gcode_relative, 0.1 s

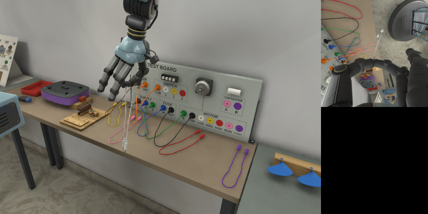R 512 -230 299, 6 22 -97, -92 40 3, 0, tips 0 -12 158, 30 94 177, 0 6 162, -30 95 177. Camera -171 -590 601, 84 29 -45, 34 -94 2

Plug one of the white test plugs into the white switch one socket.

G91 G1 X-0.3 Y-1.1 Z5.2 A0.1 B-0.1 C-0.3 S0.3
